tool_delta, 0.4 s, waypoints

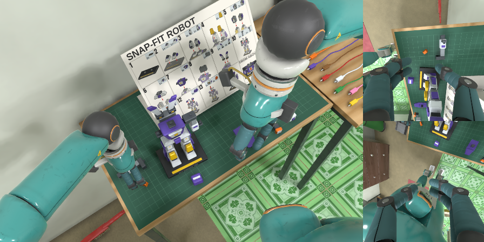R 55 515 219, -19 95 -24, 58 31 75, 23, tips 0 -20 145, 12 19 147, -12 20 147. L -221 759 269, 1 100 -2, -43 3 90, 47, tips 0 33 145, 12 -32 147, -12 -32 147. Base. Camera 898, -11 88 47, 99 12 0

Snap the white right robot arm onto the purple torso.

R500500500500500500499t500500500i500500500m500500500 L527572569500500484499t500500500i500500500m500500500
